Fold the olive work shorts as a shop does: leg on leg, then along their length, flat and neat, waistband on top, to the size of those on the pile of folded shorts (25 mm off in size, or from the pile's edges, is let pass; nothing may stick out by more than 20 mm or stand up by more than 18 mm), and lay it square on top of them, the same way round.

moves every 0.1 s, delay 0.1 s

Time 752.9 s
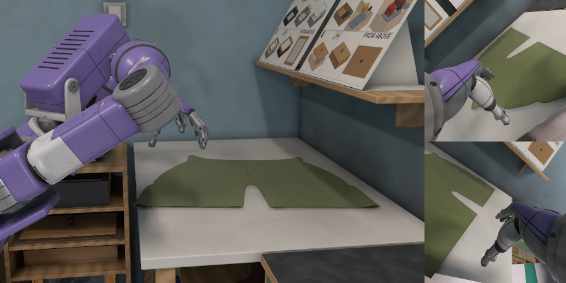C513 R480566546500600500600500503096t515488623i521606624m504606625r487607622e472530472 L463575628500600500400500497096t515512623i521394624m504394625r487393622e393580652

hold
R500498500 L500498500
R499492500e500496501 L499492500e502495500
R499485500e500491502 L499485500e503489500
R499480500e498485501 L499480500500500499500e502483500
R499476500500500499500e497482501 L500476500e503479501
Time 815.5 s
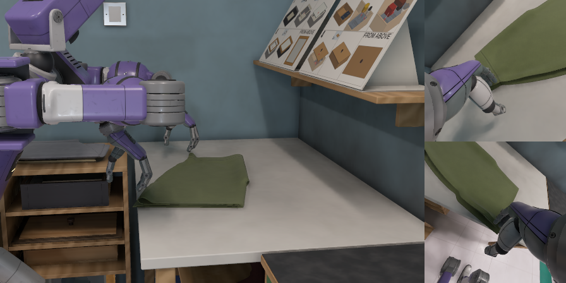C513 R444597569476597499597524507063t515508624i521586625m504586625r488586622e475536508 L471597674476597501403476505062t515492624i521415626m504415625r488414622e386540670

R502491500501494499500 L500488498498511500500
R502491500501493499500 L500487498498513499500
R502491500501493499500 L500487498499514499500
R502491500501493498500 L501487498499514499500
R502491500501492498500 L501487497498514499500
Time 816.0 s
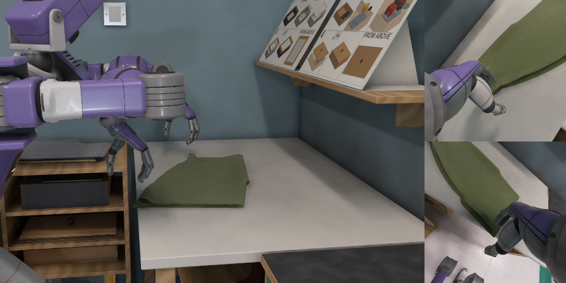C513 R445592569478598497596522519063t515508624i521586625m504586625r488586622e475532505 L471590673478597504406478527062t515492624i521415626m504415625r488414622e387538670

R503490500501492499500 L500487497498514499500
R503490500501492499500 L501486497498515499500
R503491500501491498500 L501486497498515500500
R504491501502491498500 L501486496498516500500
R504490501502492499500 L501486496498516499500
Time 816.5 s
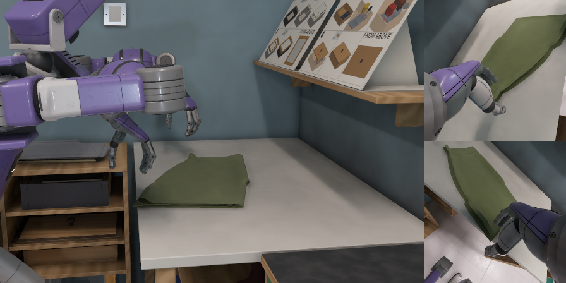C513 R446586569482598496592518534063t515508624i521586625m504586625r488586622e475529501 L472583671481598507417481553062t515492624i521415626m504415625r488414622e391535671

R504491500501491499500 L501485496498516499500
R504492500501491498500 L501486496498516499500
R504492500501491498500 L502487495497517499500
R505491500501491498500 L502487494497517499500
R506492501502491499500 L501488495498516499500
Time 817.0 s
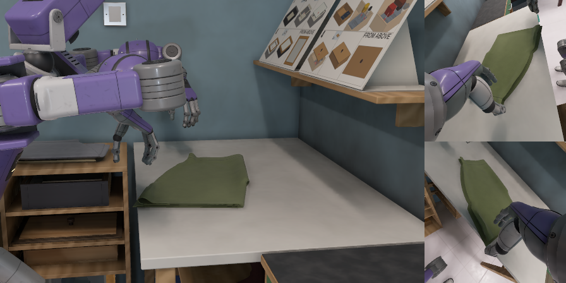C513 R449582569486599495585515550063t515508624i521586625m504586625r488586622e475526495 L473575669486599507438486577062t515492624i521415626m504415625r488414622e397529670

R506493501502492499500 L501488495498516499500
R506493500501492498500 L502488494498516500500e514494497
R506493500501491498500 L503489494498516500500e515493496
R506494500501491498500 L502490494498516499500
R507494500501492498500 L502489493498516499500
